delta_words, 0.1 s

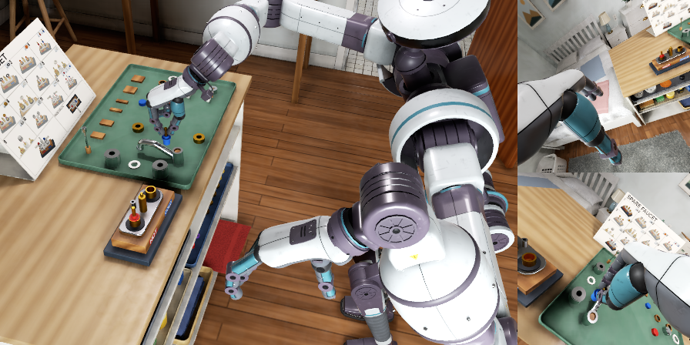R -197 939 1156, -5 100 1, -100 -5 4, 0, tips 21 45 153, 25 68 155, 9 56 79. L 83 698 488, 0 100 0, 100 0 -6, 119, tips 21 14 152, 30 -130 154, 6 -130 154. Camera 1927, 4 68 73, 100 -6 0

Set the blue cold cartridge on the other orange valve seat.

R left 5 up 5 near 52 tipaway 0 open 1t501509498i501492497m500499501 L right 0 tipaway 0
